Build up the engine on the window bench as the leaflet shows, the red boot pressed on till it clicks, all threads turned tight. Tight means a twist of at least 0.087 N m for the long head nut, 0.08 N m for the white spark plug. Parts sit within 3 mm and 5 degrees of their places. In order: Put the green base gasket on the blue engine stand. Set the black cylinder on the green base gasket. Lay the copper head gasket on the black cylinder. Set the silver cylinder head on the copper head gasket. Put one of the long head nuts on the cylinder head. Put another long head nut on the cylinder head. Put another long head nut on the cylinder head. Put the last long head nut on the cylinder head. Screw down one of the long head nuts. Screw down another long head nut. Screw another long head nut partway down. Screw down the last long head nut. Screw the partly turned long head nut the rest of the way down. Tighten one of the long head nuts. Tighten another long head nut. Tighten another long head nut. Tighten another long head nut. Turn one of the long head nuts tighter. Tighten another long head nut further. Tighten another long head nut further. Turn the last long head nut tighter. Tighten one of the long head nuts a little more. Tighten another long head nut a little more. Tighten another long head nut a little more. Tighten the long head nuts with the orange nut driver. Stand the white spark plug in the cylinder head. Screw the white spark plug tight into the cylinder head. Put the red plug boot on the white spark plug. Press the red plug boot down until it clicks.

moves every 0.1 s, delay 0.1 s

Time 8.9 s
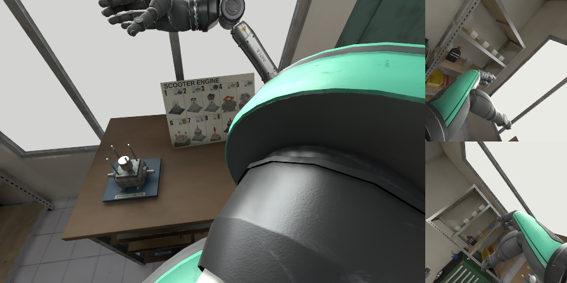C547 R453523352424512436435486574096t515488623i521606624m504606625r487607622l472604602e559578330 L361531212493510599599515505096t515512623i521394624m504394625r487393622l472396602e440600169 E446548

R504487499469496510500e505506491
R506488501464495511500e506507490
R508487505460494511500e506507488
R510489511455493512500e507507487
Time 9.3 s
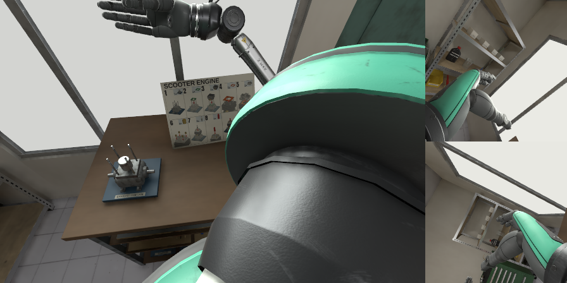C547 R455516351429471436431511571096t515488623i521606624m504606625r487607622l472604602e562580326 L361531212493510599599515505096t515512623i521394624m504394625r487393622l472396602e440600169 E446548

R513491516451492513500e508506486
R515498522447490514500e509508484
R517503528444490515500e510507484
R518511533441489516500e511506482
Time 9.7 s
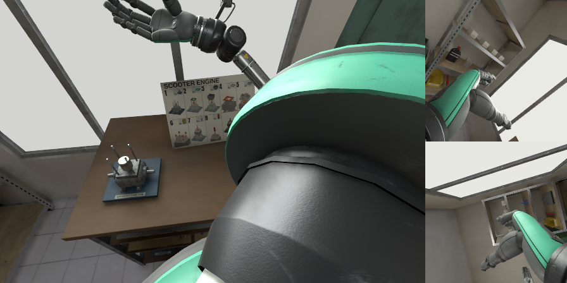C547 R461511360445422469419541542096t515488623i521606624m504606625r487607622l472604602e565583320 L361532212493510599599514505096t515512623i521394624m504394625r487393622l472396602e440600169 E446548

R520520536439489518500e511505481
R521530537437489520500e512504479
R521542536435489522500
R521552532433490524500
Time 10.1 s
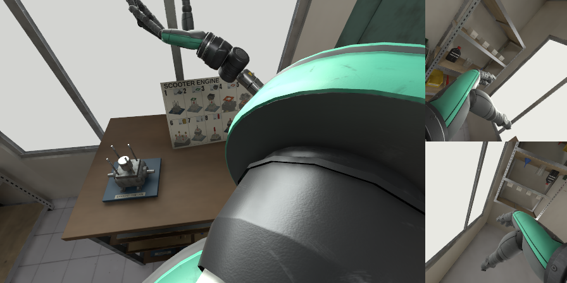C547 R470519378467416543406532490096t515488623i521606624m504606625r487607622l472604602e570585312 L361531212493510599599515505096t515512623i521394624m504394625r487393622l472396602e440600169 E446548

R521562527432493526500
R520569518433496528500
R521574509434499529500e514498476
R523575501435503529500e516493478
